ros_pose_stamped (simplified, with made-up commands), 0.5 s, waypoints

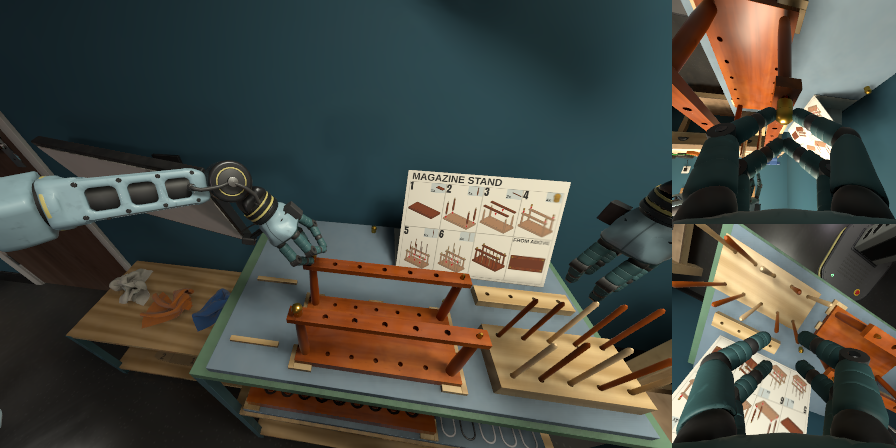R 431 -371 1086, 0 0 -100, -50 87 0, 27, tips 19 -21 131, 19 22 131, -19 21 131, -19 -21 131. L 489 100 1028, 11 -61 -79, 99 17 0, 13, tips 18 15 130, 19 -15 131, -19 -6 127, -19 4 127. Base. Head 7 41. Camera 137 10 1418, 75 10 -66, 13 -99 0
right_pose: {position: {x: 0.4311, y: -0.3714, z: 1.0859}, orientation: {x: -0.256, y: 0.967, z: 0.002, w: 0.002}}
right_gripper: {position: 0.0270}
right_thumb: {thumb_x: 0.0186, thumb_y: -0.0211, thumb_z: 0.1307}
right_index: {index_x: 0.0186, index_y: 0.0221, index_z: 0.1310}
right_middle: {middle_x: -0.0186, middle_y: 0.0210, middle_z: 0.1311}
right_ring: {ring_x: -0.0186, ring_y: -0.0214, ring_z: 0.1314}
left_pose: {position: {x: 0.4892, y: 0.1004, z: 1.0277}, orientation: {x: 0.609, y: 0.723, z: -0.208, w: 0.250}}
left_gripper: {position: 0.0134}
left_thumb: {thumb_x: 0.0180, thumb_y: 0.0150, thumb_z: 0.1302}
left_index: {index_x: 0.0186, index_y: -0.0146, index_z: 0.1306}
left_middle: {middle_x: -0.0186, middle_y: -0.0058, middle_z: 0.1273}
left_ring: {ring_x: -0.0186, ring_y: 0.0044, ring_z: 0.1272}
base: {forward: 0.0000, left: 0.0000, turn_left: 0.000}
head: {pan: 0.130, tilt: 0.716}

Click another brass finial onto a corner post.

right_pose: {position: {x: 0.4309, y: -0.3715, z: 1.0859}, orientation: {x: -0.256, y: 0.967, z: 0.002, w: 0.002}}
right_gripper: {position: 0.0268}
right_thumb: {thumb_x: 0.0186, thumb_y: -0.0219, thumb_z: 0.1307}
right_index: {index_x: 0.0186, index_y: 0.0217, index_z: 0.1309}
right_middle: {middle_x: -0.0186, middle_y: 0.0213, middle_z: 0.1312}
right_ring: {ring_x: -0.0186, ring_y: -0.0213, ring_z: 0.1314}
left_pose: {position: {x: 0.4891, y: 0.1007, z: 1.0245}, orientation: {x: 0.609, y: 0.723, z: -0.208, w: 0.250}}
left_gripper: {position: 0.0206}
left_thumb: {thumb_x: 0.0181, thumb_y: 0.0200, thumb_z: 0.1308}
left_index: {index_x: 0.0186, index_y: -0.0193, index_z: 0.1309}
left_middle: {middle_x: -0.0186, middle_y: -0.0107, middle_z: 0.1277}
left_ring: {ring_x: -0.0186, ring_y: 0.0090, ring_z: 0.1277}
base: {forward: 0.0001, left: 0.0000, turn_left: 0.000}
